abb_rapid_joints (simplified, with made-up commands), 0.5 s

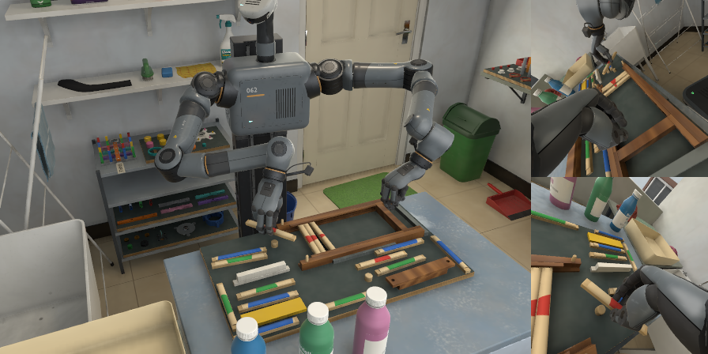R joints 47 39 -55 116 28 -114 102, 543 -108 963, -5 0 -100, 78 -63 -4, 12, tips 17 32 123, 25 61 125, 6 60 125, -13 42 57. L joints 62 83 -63 102 125 -62 -59, 546 262 984, 1 0 -100, -13 99 0, 3, tips 17 -37 124, 24 -57 125, 6 -57 125, -13 -40 66. Torso joints 669. Base. Camera 1542 -331 1748, -84 18 -52, 22 97 -2
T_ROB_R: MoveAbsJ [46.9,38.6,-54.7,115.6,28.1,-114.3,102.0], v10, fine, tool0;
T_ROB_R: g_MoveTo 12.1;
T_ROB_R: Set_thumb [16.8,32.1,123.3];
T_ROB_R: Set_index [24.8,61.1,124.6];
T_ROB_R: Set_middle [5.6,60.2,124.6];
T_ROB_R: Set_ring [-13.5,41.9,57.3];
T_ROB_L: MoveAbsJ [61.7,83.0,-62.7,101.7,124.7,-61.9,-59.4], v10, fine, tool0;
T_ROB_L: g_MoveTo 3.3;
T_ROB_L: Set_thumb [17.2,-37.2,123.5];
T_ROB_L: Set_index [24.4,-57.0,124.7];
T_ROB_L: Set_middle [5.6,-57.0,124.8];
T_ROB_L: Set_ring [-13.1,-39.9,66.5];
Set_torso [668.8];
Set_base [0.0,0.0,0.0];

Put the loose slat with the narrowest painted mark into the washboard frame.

T_ROB_R: MoveAbsJ [78.9,31.9,-78.9,93.5,68.5,-115.2,147.2], v300, fine, tool0;
T_ROB_R: g_MoveTo 0.0;
T_ROB_R: Set_thumb [17.6,39.0,121.4];
T_ROB_R: Set_index [24.8,57.6,123.6];
T_ROB_R: Set_middle [5.6,57.3,123.0];
T_ROB_R: Set_ring [-13.2,41.4,57.5];
T_ROB_L: g_MoveTo 3.6;
T_ROB_L: Set_thumb [17.3,-36.8,123.6];
T_ROB_L: Set_index [24.4,-56.9,125.0];
T_ROB_L: Set_middle [5.6,-57.2,124.9];
T_ROB_L: Set_ring [-13.1,-39.9,66.6];
